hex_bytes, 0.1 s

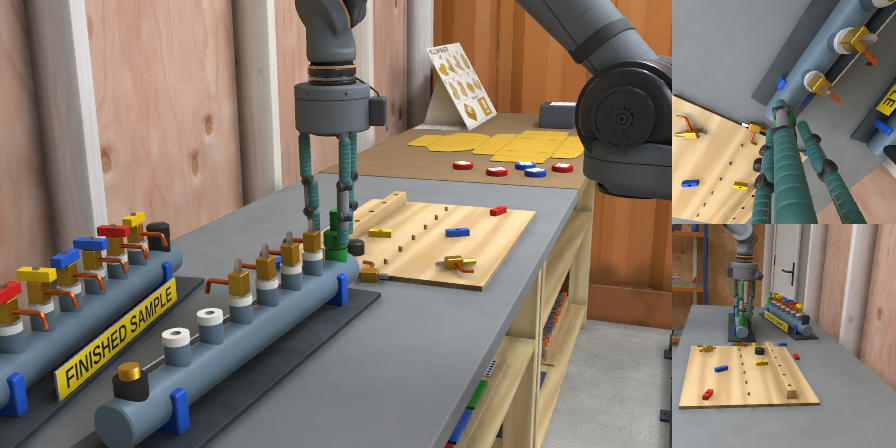R -8 293 1036, 0 100 0, -62 0 -79, 41. Base. Camera 397, -1 27 96, 100 2 0

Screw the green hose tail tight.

8008008007FC8005AAA04800800800
